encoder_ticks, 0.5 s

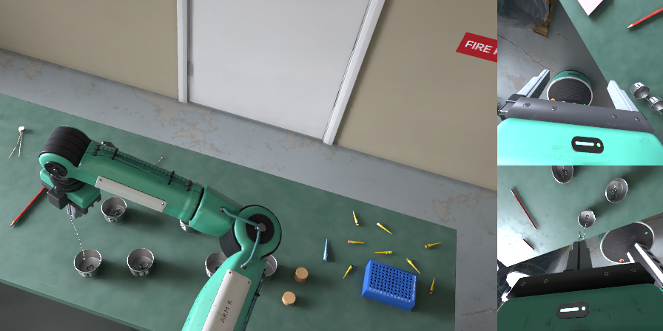R joints 101 52 -79 101 100 -101 -70, 583 -275 252, 8 9 -99, -85 -51 -11, 1. L joints 93 12 -77 72 88 -104 62, 664 8 192, 0 0 -100, 2 -100 0, 110. Torso joints 529. Camera -33 -263 1138, 51 -36 -78, -47 -88 10
3197,2639,1152,3195,3187,895,1255,1,3106,2182,1174,2869,3054,869,2750,110,529

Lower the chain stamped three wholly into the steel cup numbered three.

3195,2639,1153,3191,3191,895,1252,0,3106,2182,1174,2869,3054,869,2750,110,529
